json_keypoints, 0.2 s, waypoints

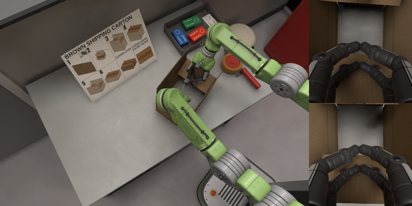R 650 -107 1022, -3 43 -90, 100 8 0, 0, tips 18 -8 146, 18 5 146, -18 5 146, -18 -8 145. L 641 11 1021, 3 -44 -90, -100 -7 0, 0, tips 18 6 145, 18 -7 146, -18 -7 145, -18 5 145. Base. Camera 489 394 2076, 20 -26 -94, -76 -65 2
{"right": {"points": [654.4, -159.5, 1130.0, 640.5, -108.1, 1022.0, 660.4, -106.5, 1022.1], "thumb": [18.0, -7.8, 145.8], "index": [18.4, 5.2, 146.0], "middle": [-18.4, 5.2, 145.5], "ring": [-18.4, -7.7, 145.1]}, "left": {"points": [637.0, 63.3, 1128.7, 631.1, 9.9, 1020.9, 651.0, 11.4, 1020.9], "thumb": [18.1, 6.0, 145.1], "index": [18.4, -7.4, 146.0], "middle": [-18.4, -7.4, 145.0], "ring": [-18.4, 5.4, 145.2]}, "base": [0.0, 0.0, 0.000]}

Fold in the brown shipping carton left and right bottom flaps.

{"right": {"points": [654.3, -154.5, 1106.0, 640.9, -120.5, 991.3, 660.8, -118.9, 991.1], "thumb": [18.0, -5.3, 144.7], "index": [18.4, 1.5, 144.3], "middle": [-18.4, 2.9, 144.5], "ring": [-18.4, -5.3, 144.4]}, "left": {"points": [637.3, 57.7, 1105.9, 630.0, 22.5, 991.0, 650.0, 23.9, 991.1], "thumb": [18.2, 5.2, 144.3], "index": [18.4, -5.0, 145.0], "middle": [-18.4, -5.1, 144.3], "ring": [-18.4, 2.8, 144.3]}, "base": [0.2, -0.1, 0.000]}
